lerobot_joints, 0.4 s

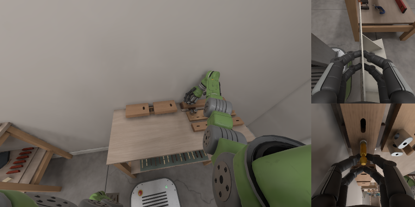R joints 28 54 16 21 158 133 -73, 624 -363 932, 1 50 -87, -100 1 0, 5, tips 19 -9 147, 18 12 147, -18 7 146, -18 -7 146. L joints 66 -8 -1 49 112 80 26, -34 345 522, -70 3 -71, 6 100 -2, 0, tips 18 3 145, 18 -9 145, -18 -9 145, -18 4 145. Torso joints 710. Base. Camera 110 -14 1554, 65 -11 -75, -17 -98 0
{"right_j1.pos": 28.2, "right_j2.pos": 54.5, "right_j3.pos": 16.2, "right_j4.pos": 21.4, "right_j5.pos": 158.5, "right_j6.pos": 132.7, "right_j7.pos": -72.6, "right_grip.pos": 4, "right_thumb_x.pos": 18.7, "right_thumb_y.pos": -9.3, "right_thumb_z.pos": 146.8, "right_index_x.pos": 18.4, "right_index_y.pos": 12.1, "right_index_z.pos": 146.7, "right_middle_x.pos": -18.4, "right_middle_y.pos": 7.0, "right_middle_z.pos": 145.7, "right_ring_x.pos": -18.4, "right_ring_y.pos": -6.6, "right_ring_z.pos": 145.8, "left_j1.pos": 66.3, "left_j2.pos": -8.2, "left_j3.pos": -1.2, "left_j4.pos": 49.3, "left_j5.pos": 112.1, "left_j6.pos": 79.8, "left_j7.pos": 25.6, "left_grip.pos": 0, "left_thumb_x.pos": 18.2, "left_thumb_y.pos": 3.1, "left_thumb_z.pos": 145.4, "left_index_x.pos": 18.4, "left_index_y.pos": -9.0, "left_index_z.pos": 144.9, "left_middle_x.pos": -18.4, "left_middle_y.pos": -8.6, "left_middle_z.pos": 145.0, "left_ring_x.pos": -18.4, "left_ring_y.pos": 3.8, "left_ring_z.pos": 144.9, "t1.pos": 709.8, "forward.pos": 0.0, "left.pos": 0.0, "turn_left.pos": 0.0}

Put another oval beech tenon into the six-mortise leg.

{"right_j1.pos": 28.2, "right_j2.pos": 54.2, "right_j3.pos": 16.2, "right_j4.pos": 21.6, "right_j5.pos": 158.6, "right_j6.pos": 132.5, "right_j7.pos": -72.4, "right_grip.pos": 14, "right_thumb_x.pos": 18.7, "right_thumb_y.pos": -16.1, "right_thumb_z.pos": 146.9, "right_index_x.pos": 18.4, "right_index_y.pos": 18.9, "right_index_z.pos": 146.7, "right_middle_x.pos": -18.4, "right_middle_y.pos": 14.4, "right_middle_z.pos": 146.2, "right_ring_x.pos": -18.4, "right_ring_y.pos": -14.1, "right_ring_z.pos": 146.3, "left_j1.pos": 66.2, "left_j2.pos": -8.3, "left_j3.pos": -1.1, "left_j4.pos": 49.5, "left_j5.pos": 112.1, "left_j6.pos": 79.9, "left_j7.pos": 25.6, "left_grip.pos": 0, "left_thumb_x.pos": 17.7, "left_thumb_y.pos": -22.0, "left_thumb_z.pos": 129.3, "left_index_x.pos": 18.4, "left_index_y.pos": 28.8, "left_index_z.pos": 116.0, "left_middle_x.pos": -18.4, "left_middle_y.pos": 29.2, "left_middle_z.pos": 116.1, "left_ring_x.pos": -18.4, "left_ring_y.pos": -25.2, "left_ring_z.pos": 126.8, "t1.pos": 709.9, "forward.pos": 0.0, "left.pos": 0.1, "turn_left.pos": 0.0}
